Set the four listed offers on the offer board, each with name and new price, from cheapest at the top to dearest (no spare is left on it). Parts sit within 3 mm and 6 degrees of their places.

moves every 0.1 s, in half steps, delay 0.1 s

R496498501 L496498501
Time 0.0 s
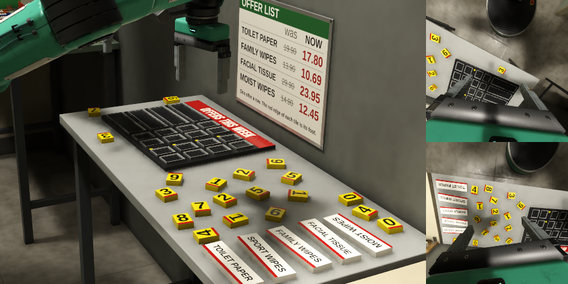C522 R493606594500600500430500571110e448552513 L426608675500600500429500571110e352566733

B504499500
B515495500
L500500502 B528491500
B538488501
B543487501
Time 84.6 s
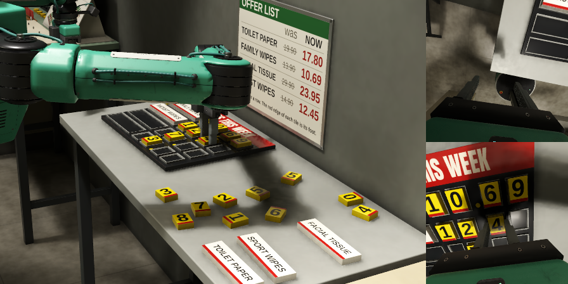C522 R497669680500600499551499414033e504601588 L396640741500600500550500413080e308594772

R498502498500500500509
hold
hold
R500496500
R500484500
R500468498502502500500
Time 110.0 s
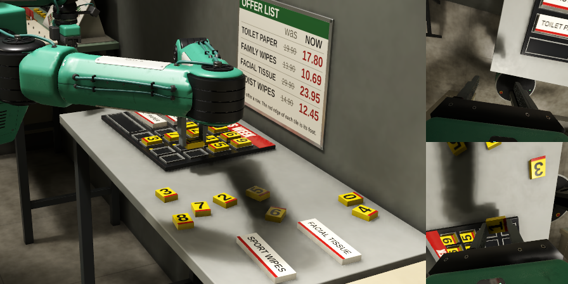C522 R485657651500600499414499449043e502597563 L396640741500600500550500413080e308594772

R453504620
R453510620e506504633
R454514618502502500500e495504631
R460518605
R467518587
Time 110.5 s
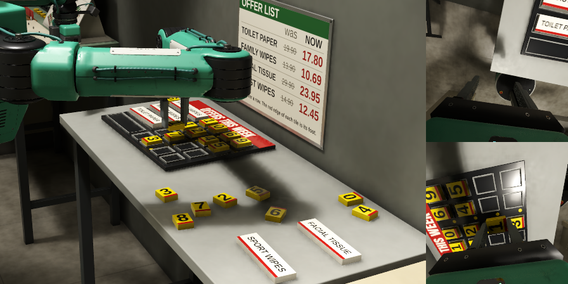C522 R472660684500600499413500450043e503599600 L396640741500600500550500413080e308594772

R476512561
R486510535
R495504515
hold
hold
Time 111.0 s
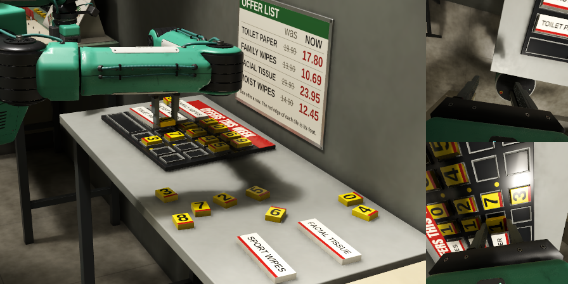C522 R468663697500600500413500450043e501601610 L396640741500600500550500413080e308594772

hold
hold
hold
R501500496
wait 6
R500508498
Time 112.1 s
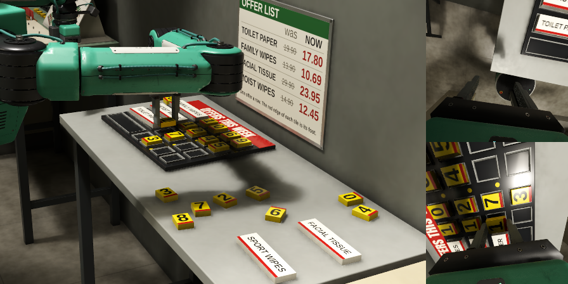C522 R468663697500600500413500450043e501601609 L396640741500600500550500413080e308594772

R500520498500500498500
R498524498
R498520498
R500512498
R500506498
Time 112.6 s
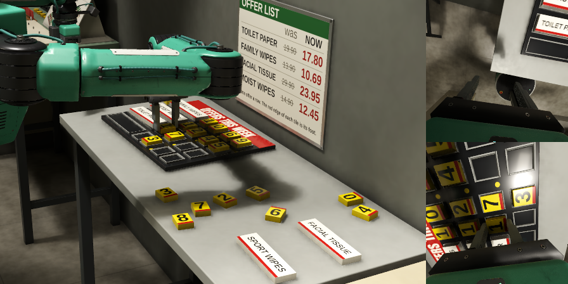C522 R468668697501600500413501450043e501603610 L396640741500600500550500413080e308594772

R499504496
R499504496500500500510
R499500496498500500509
R500496498
R500482498
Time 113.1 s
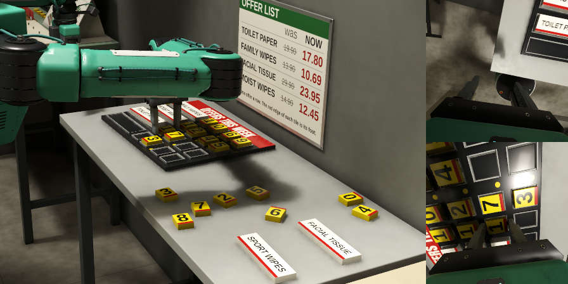C522 R468669697501600499413500450052e501604610 L396640741500600500550500413080e308594772

R499468496e502482498
R501460486e504476489
R503458469
R507464440500502500500
R513472412502504500500
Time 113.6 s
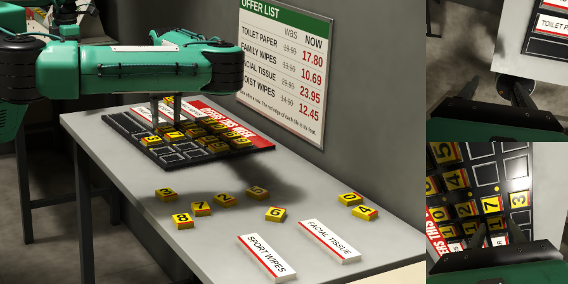C522 R468662693501600499413500450052e502600607 L396640741500600500550500413080e308594772

R516486385500506500500
R519494367500506500500e509492368
R519498358500506500500
R519500356498506500500
R519500356498506502500
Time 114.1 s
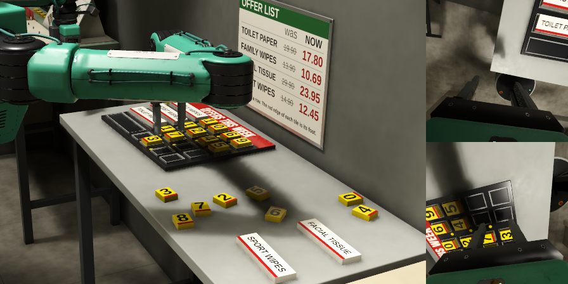C522 R473658658501600500411501455052e503597566 L396640741500600500550500413080e308594772

R519500356498506502500
R519500356498506500500
R519500358498506500500
R519504358500506500500
R519508358500506500500
